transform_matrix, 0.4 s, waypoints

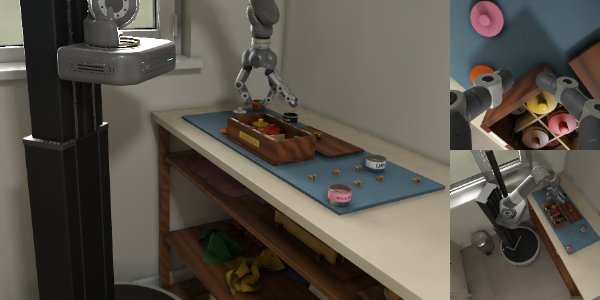R 317 438 119, -4 6 -100, 99 10 -3, 25, tips 0 -25 176, 30 121 160, 0 23 178, -30 125 157. Base. Camera 737 -1137 516, -30 90 -33, 94 33 4
matrix: -0.097 0.994 -0.040 0.317 0.993 0.099 0.058 0.438 0.062 -0.034 -0.998 0.119; gripper: 0.025; thumb: 0.000 -0.025 0.176; index: 0.030 0.121 0.160; middle: 0.000 0.023 0.178; ring: -0.030 0.125 0.157
base: 0.000 0.000 0.000

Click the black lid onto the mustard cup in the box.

matrix: -0.451 0.891 -0.059 0.281 0.885 0.455 0.096 0.562 0.112 -0.009 -0.994 0.110; index: 0.030 0.126 0.156; middle: 0.000 0.022 0.178; ring: -0.030 0.124 0.157
